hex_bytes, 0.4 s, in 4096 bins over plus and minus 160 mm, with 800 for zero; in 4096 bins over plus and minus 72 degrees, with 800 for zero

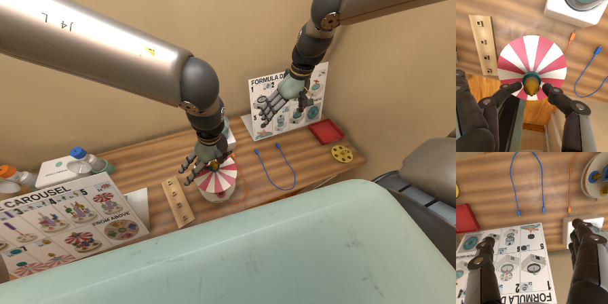R 200 400 407, 0 100 0, -96 0 -27, 126, tips 0 -75 145, 23 74 147, 0 74 147, -23 74 147. L -46 451 226, -1 100 0, 87 1 50, 34, tips 0 27 145, 23 -103 129, 0 -25 146, -23 -102 129. Base. Camera 667, 0 86 51, 100 0 0

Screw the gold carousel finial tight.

8008008008008008000008008008008008008008008008008008008008048097F48077F72B0BAE800800800800810806800800800800800800800800800
